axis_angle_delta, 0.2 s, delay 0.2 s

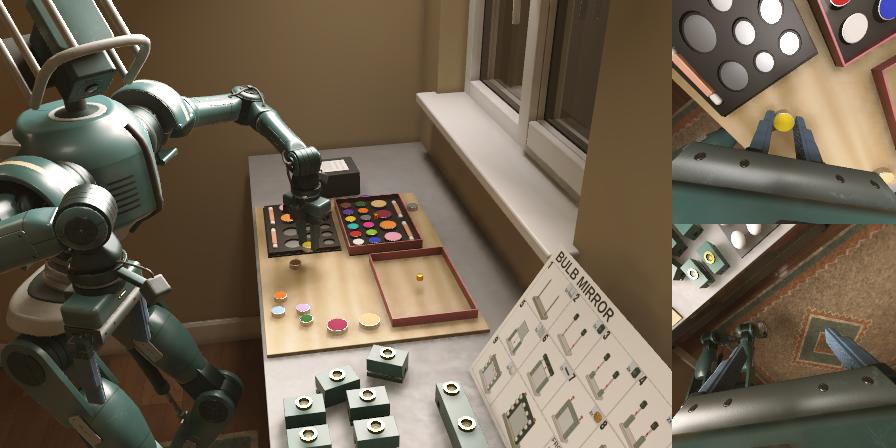R 322 -451 319, 0 0 -100, 0 -100 0, 110. L 363 303 68, -1 0 -100, 90 -44 -1, 28. Base. Camera 754 -1053 878, -20 86 -48, 98 21 -3

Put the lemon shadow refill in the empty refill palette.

right position: 0.0 0.0 0.0
left position: -0.1 10.1 0.1; rotation: 0.94 -0.17 0.28 0.2; gripper: 2.5
base: 0.0 0.0 0.0
